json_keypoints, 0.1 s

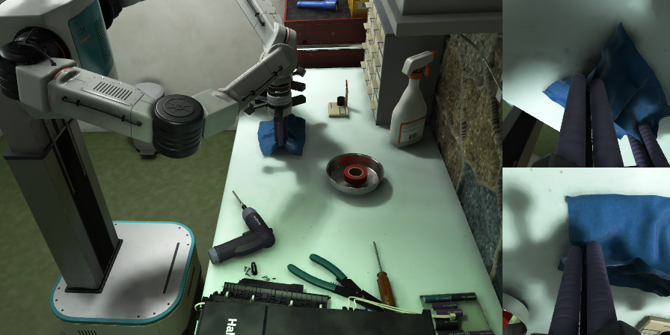R 620 3 37, 0 -4 -100, -87 50 -2, 9. L 620 135 43, 0 0 -100, 87 -50 0, 9. Camera 690 -1130 808, -12 79 -61, 99 9 -7
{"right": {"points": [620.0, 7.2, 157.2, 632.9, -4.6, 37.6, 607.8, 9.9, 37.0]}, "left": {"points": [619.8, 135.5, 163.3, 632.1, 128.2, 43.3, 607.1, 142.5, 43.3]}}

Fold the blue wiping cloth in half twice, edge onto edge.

{"right": {"points": [619.9, 6.1, 165.0, 630.7, -4.5, 45.4, 609.8, 7.5, 44.9]}, "left": {"points": [619.9, 135.6, 169.6, 630.2, 129.9, 49.6, 609.2, 141.9, 49.6]}}
